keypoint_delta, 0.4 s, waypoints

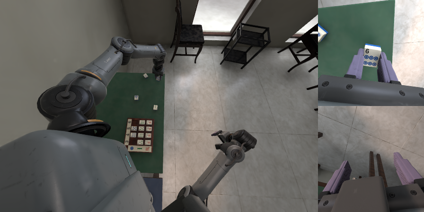R 383 710 33, 0 100 0, 51 0 -86, 94. L -5 804 588, -1 100 1, 95 1 -31, 31. Base. Head 59 69. Camera 869, 0 93 36, 100 0 0

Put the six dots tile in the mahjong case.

R500500500 L452492399472500516529501479 B500500500
